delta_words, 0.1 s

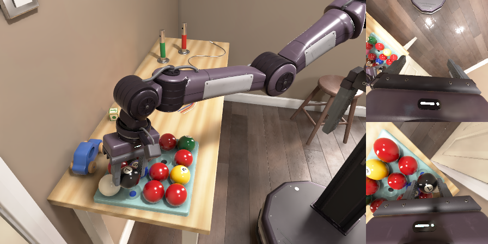R -123 459 334, -18 97 -14, -78 -23 -58, 53. L 247 219 198, 0 100 0, 56 0 -83, 110. Camera 1344, 1 66 75, 100 -1 0

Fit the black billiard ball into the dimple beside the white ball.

R down 23 tipaway 0 close 6 L right 0 tipaway 0
